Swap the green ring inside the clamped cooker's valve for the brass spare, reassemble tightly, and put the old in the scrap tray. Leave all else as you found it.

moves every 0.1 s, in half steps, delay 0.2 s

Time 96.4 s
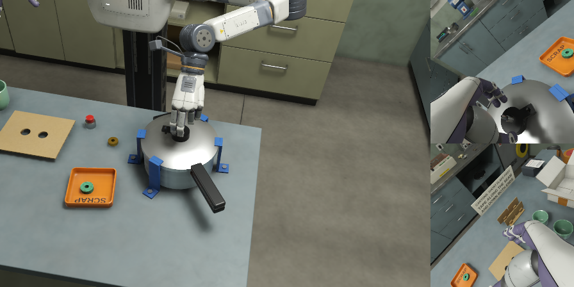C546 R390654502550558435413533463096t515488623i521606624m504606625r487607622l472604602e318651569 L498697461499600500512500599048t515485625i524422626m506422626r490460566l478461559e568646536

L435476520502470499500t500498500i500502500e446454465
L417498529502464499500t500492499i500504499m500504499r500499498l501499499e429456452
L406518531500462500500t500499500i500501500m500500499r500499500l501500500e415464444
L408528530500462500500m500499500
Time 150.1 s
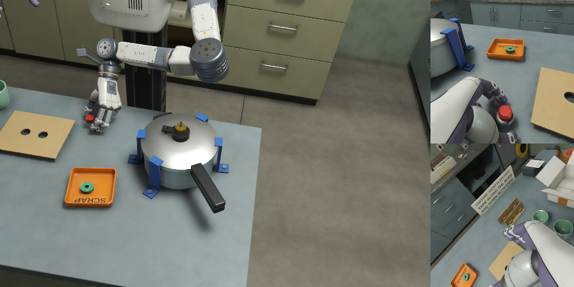C546 R390654502550558435413533463096t515488623i521606624m504606625r487607622l472604602e318651569 L431738495452583471448500585048t515485624i523422625m506422625r491460566l479461559e516682505

Lt500496500i500504500m500505500
Lt500496500i500504500m500505500
Li500504500m500505500
Lt500496500i500504500m500505500
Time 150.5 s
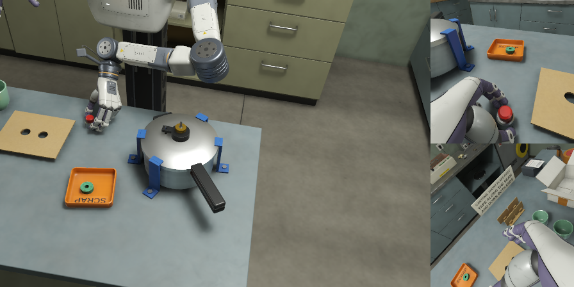C546 R390654502550558435413533463096t515488623i521606624m504606625r487607622l472604602e318651569 L431738495452583471448500585037t515479624i523428625m507426625r491460566l479461559e516682505

Lt500496500i500504500m499505500
Lt500501500i500504500m499505500
Li500499500m499505500
Li500499500m500506500
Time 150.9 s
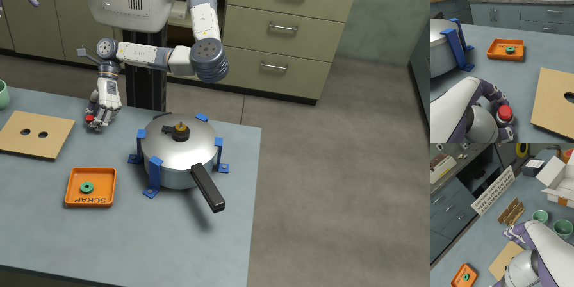C546 R390654502550558435413533463096t515488623i521606624m504606625r487607622l472604602e318651569 L431738495452583471448500585029t515475624i524432625m507430625r491460566l479461559e516682505

Lm500506500
Lt500497500i500501500m500502499
Lt501490498i500505499m499503498r499499499l500500499
Lt501483496i499508498m499506497r500500497l501500497
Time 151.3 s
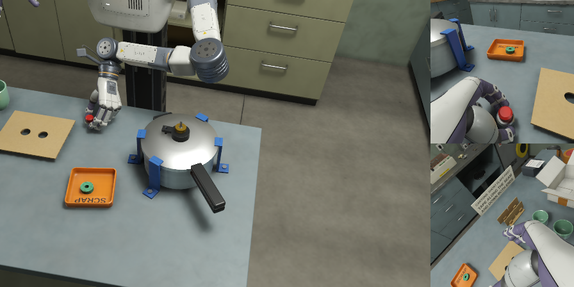C546 R390654502550558435413533463096t515488623i521606624m504606625r487607622l472604602e318651569 L431738495452583471448500585030t515478624i524432625m507434626r491460566l479461559e516682505

Lt501483496i499507498m499508497r500500497
Li499507498m499509497r500500497
L501502502r500500497l500500498
Lr500500497l500500498
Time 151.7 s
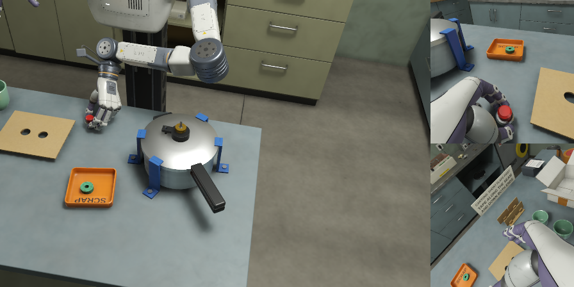C546 R390654502550558435413533463096t515488623i521606624m504606625r487607622l472604602e318651569 L430738495452583471448500585026t515474624i523434625m506434625r490460562l479461557e516682505

Lr500500497l500500498
Li499507498m500509497r500500497l500499498
hold
L501488502r500499498l500499498
L500464500
L503438498500498500500t501487497i499506499m499508498l500499498e509464495
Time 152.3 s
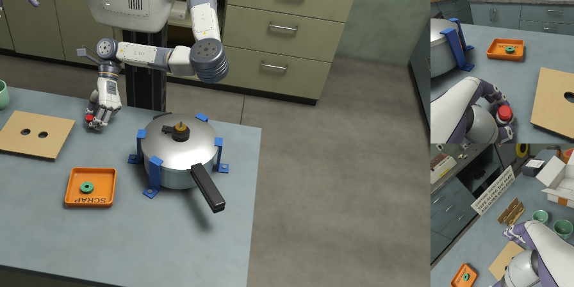C546 R390654502550558435413533463096t515488623i521606624m504606625r487607622l472604602e318651569 L430738495452583471448500585026t515475624i523434625m507434625r490460558l479460553e516682505

L510426497t500490498i500504499m500506498r499499499e510452497
L526422489500496500500t501488497i500505499m500507498
L551420476500492500500t501486496i499506498m500508497r499499499
L573424466500490500500t501484496i499507498m499509497r500498499e578454516
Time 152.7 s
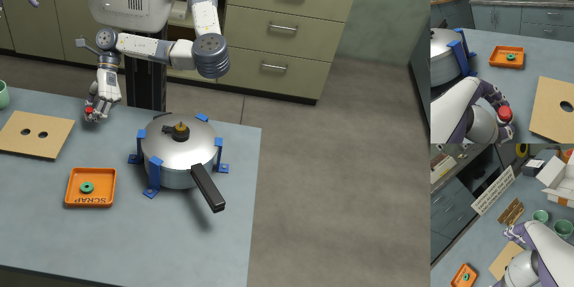C546 R390654502550558435413533463096t515488623i521606624m504606625r487607622l472604602e318651569 L432726494452583471447500585026t515475624i524434625m506434625r490459557l478459551e519674505

Re500500500 L583428460500490500500e588454526
L588436456500490500500e595458534
L591440457500488500500e592466540
L593442456500488500500e586472546
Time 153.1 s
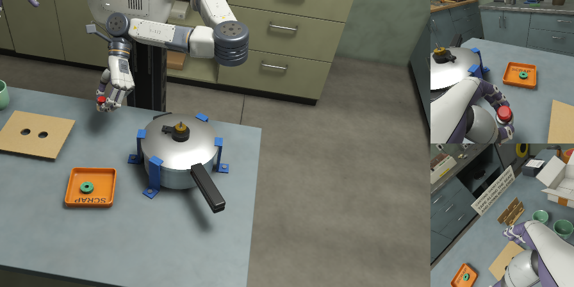C546 R390654502550558435413533463096t515488623i521606624m504606625r487607622l472604602e318651569 L447711487454583468442500581025t514475624i524435625m506434625r490457556l478458551e536665510

L593444456500490500500e582478551
L594450455498490501500e578480556
L596452454497490499500
L598458453499488498500
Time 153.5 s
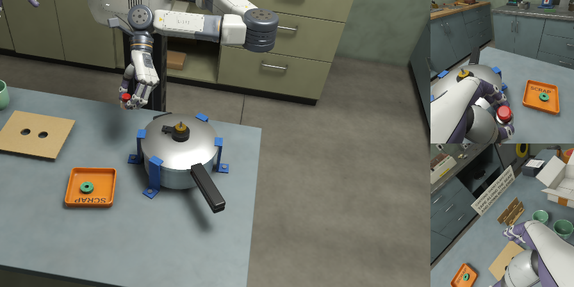C546 R390654501550558435413533463096t515488623i521606624m504606625r487607622l472604602e318651569 L466699478457583464436499576025t514475624i524435625m506434625r490457556l478458551e555660520

L598460453500488500500
L596472454500490500500
L589484458500490500500e542502547
L569504468500492500500e531506535
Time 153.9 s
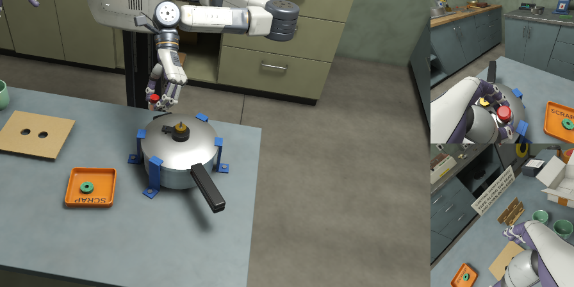C546 R390654502550558435413533463096t515488623i521606624m504606625r487607622l472604602e318651569 L486690468460583461430500571025t514475624i524435625m506434625r490457556l478458551e567660532

L542522480e518508522
L518528491499496498500
L505516497
hold
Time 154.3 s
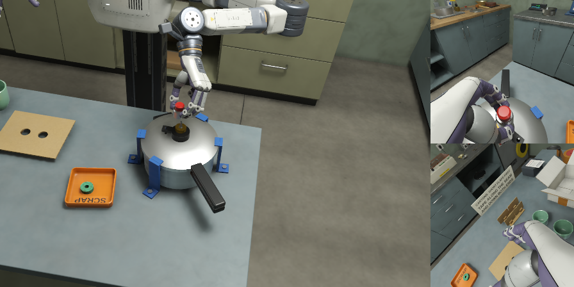C546 R390654502550558435413533463096t515488623i521606624m504606625r487607622l472604602e318651569 L499692462462583459427500568025t514475624i524435625m506434625r490457556l478458551e572661537

hold
hold
L500504500505500501500
L499508498508500502500
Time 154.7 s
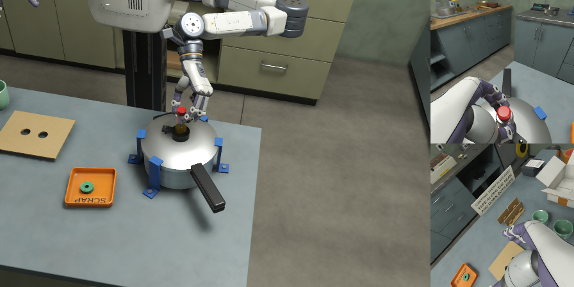C546 R390654502550558435413533463096t515488623i521606624m504606625r487607622l472604602e318651569 L499693461463583458426500567025t514475624i524435625m506434625r490457556l478458551e572661537

L499516498507500503500
L500520500
L501526502
L498526501502502499500
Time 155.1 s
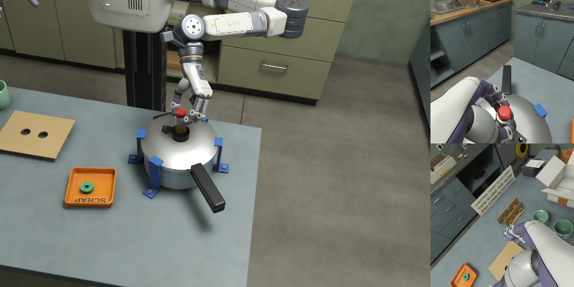C546 R390654502550558435413533463096t515488623i521606624m504606625r487607622l472604602e318651569 L499696461462584461426497567025t515474624i524435625m506434625r490457556l478458551e572662536

L498516501
hold
hold
hold
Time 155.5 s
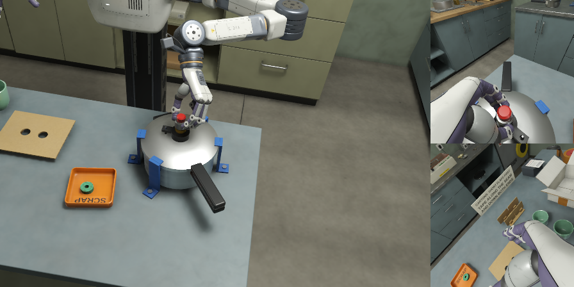C546 R390654502550558435413533463096t515488623i521606624m504606625r487607622l472604602e318651569 L499699461462584462426497568025t514474624i524434625m506433626r490457556l478458551e572663536

Lt501489497i499506498m500507497
Lt500496499i500502499m500502499
Lt500501500i500499500m500499500
Lt500503500i500497500m500497500
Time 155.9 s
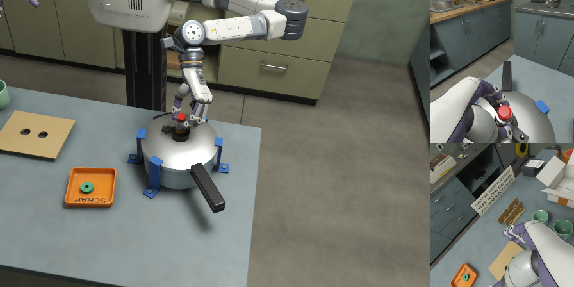C546 R390654502550558435413533463096t515488623i521606624m504606625r487607622l472604602e318651569 L499699461462584462426497568026t514475624i524434625m506433625r490457556l478458551e572663536

Lt500505500i500495500m500495500
Lt500508500i500491500m500491499r500502504l500500503
Lt501506501m500493500r500501503l500501503
Lt501503500m500496500r500502507l501502506
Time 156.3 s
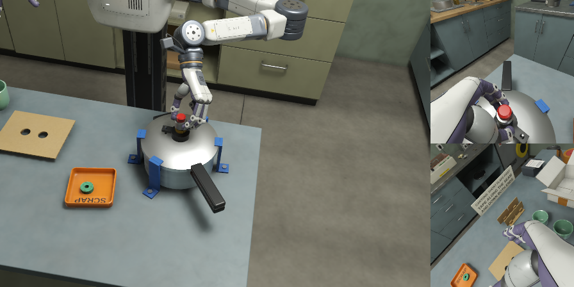C546 R390654502550558435413533463096t515488623i521606624m504606625r487607622l472604602e318651569 L499700462462584462426497568037t514480624i524428625m506427625r490457557l478458552e572663536

L503496501t500505500i500495500m500495500r500500504l500501503
L510478508t500509500i500491501m500491500r500500504l500500503
L519458519r500500502l500500502
L528442527m500496500r500500502
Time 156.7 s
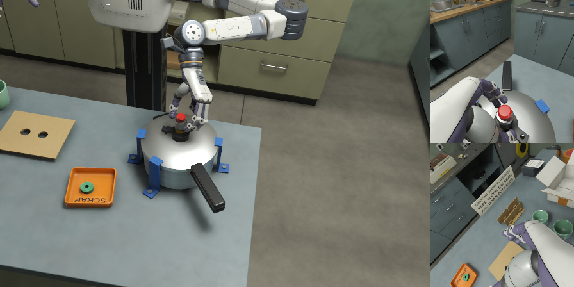C546 R390654501550558435413533463096t515488623i521606624m504606625r487607622l472604602e318651569 L500698462462584462426497568053t515487624i524420625m506419625r490459563l478460557e572663537

L535436535
L546430545r500501501l501500501
L554426554r500501501
L558426558r500501501
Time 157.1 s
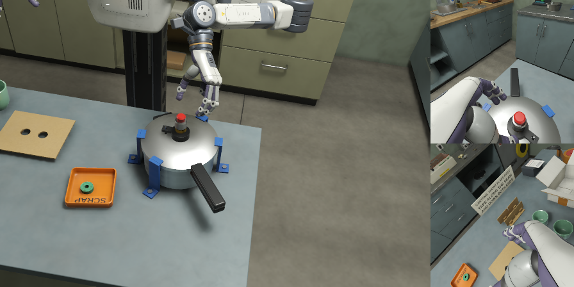C546 R390654502550558435413533463096t515488623i521606624m504606625r487607622l472604602e318651569 L507685469462584462426497567062t515492624i524415626m506415625r490459565l478460558e578660545

L556430555l500501501
L546444545
L534458533
L517478517
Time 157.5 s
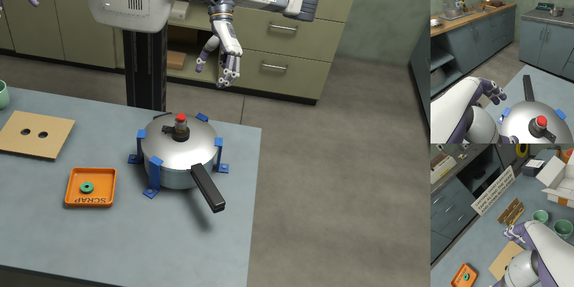C546 R390654502550558435413533463096t515488623i521606624m504606625r487607622l472604602e318651569 L518671480461584462426497567062t515492624i524415626m506415625r490460566l479461560e584660557

hold
hold
hold
hold
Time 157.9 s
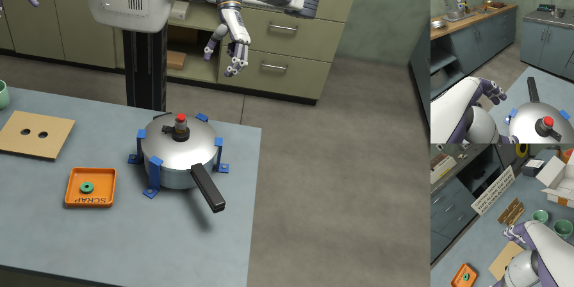C546 R390654502550558435413533463096t515488623i521606624m504606625r487607622l472604602e318651569 L521668483462584462426497568062t515492624i524415626m506415625r490460566l479461560e584661560

hold
hold
hold
hold
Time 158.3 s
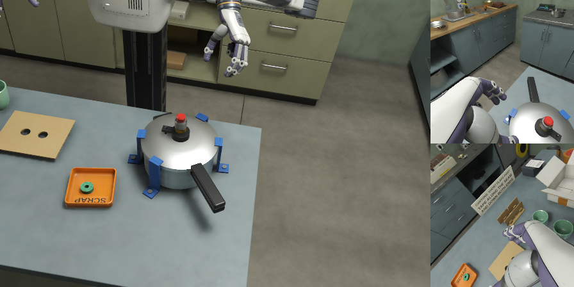C546 R390654502550558435413533463096t515488623i521606624m504606625r487607622l472604602e318651569 L521668483462584462426497568062t515492624i524415626m506415625r490460566l479461560e584661560

hold
hold
hold
hold
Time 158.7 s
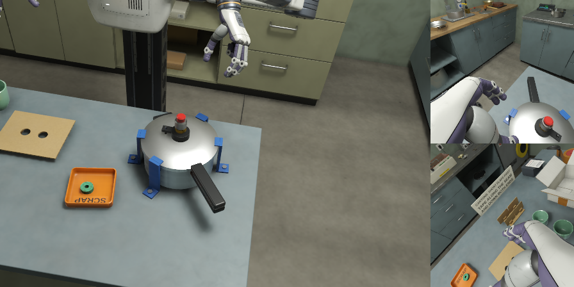C546 R390654502550558435413533463096t515488623i521606624m504606625r487607622l472604602e318651569 L521668483462584462426497568062t515492624i524415626m506415625r490460566l479461560e584661559

done
